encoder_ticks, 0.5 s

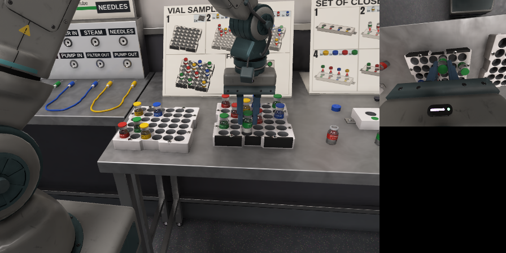R joints 26 35 -14 102 12 44 -48, 472 -306 69, 0 0 -100, -4 100 0, 22. Torso joints 551. Base. Camera -155 -304 426, 84 19 -51, 18 -98 -6
2340,2450,1885,3213,2180,2547,1502,22,551,0,0,2048

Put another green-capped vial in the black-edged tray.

2353,2477,1898,3221,2192,2512,1489,40,551,0,0,2048
